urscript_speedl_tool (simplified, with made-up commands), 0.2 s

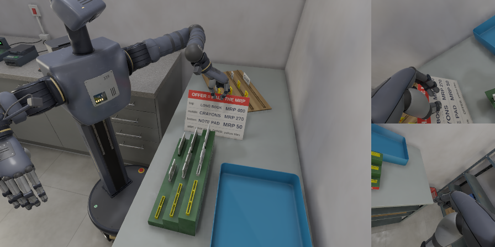R -393 486 333, 0 100 0, 61 0 -79, 96, tips 15 -12 123, 21 106 124, 4 106 125, -13 107 122, -28 104 102. L 137 558 826, 4 100 -1, -100 4 8, 16, tips 15 -31 125, 24 -62 126, 7 -62 125, -10 -40 66, -22 -39 60. Base. Camera 1641, -1 66 76, 100 1 0

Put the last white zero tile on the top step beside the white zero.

right: speedl(in_tool([0.000, 0.000, 0.000, 0.00, 0.00, 0.00]), a=5)
right: rq_move(0)
right: set_thumb([0.000, 0.000, 0.000])
right: set_index([0.000, 0.000, 0.000])
right: set_middle([0.000, 0.000, 0.000])
right: set_ring([0.000, 0.000, 0.000])
right: set_little([0.000, 0.000, 0.000])
left: speedl(in_tool([-0.231, -0.054, 0.030, -0.02, 0.00, -0.10]), a=5)
left: rq_move(213)
left: set_thumb([0.000, 0.000, 0.000])
left: set_index([0.000, 0.000, 0.000])
left: set_middle([0.000, 0.000, 0.000])
left: set_ring([0.000, 0.000, 0.000])
left: set_little([0.000, 0.000, 0.000])
set_base([0.000, 0.000, 0.00])
